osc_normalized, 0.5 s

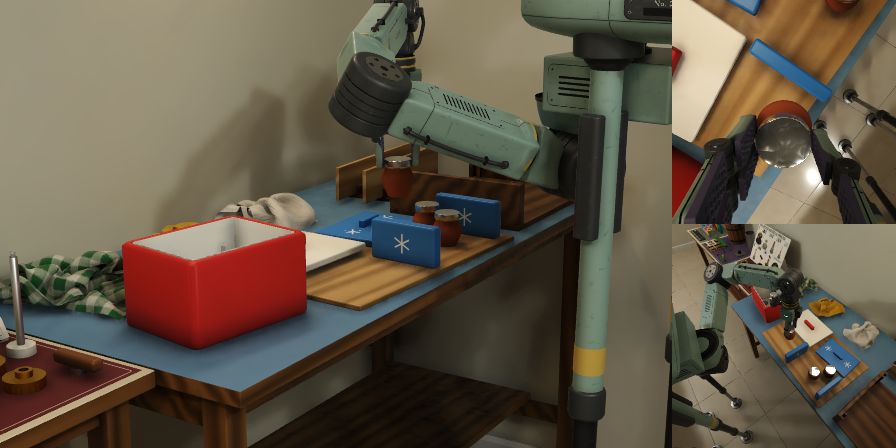R 577 17 218, 0 -1 -100, -77 -64 1, 47. Base. Camera -694 1450 596, 68 -69 -25, -71 -70 -2

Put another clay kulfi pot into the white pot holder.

[0.035, 0.728, 0.035, -0.001, -0.011, 0.385, 0.30, 0.000, 0.000, 0.000]
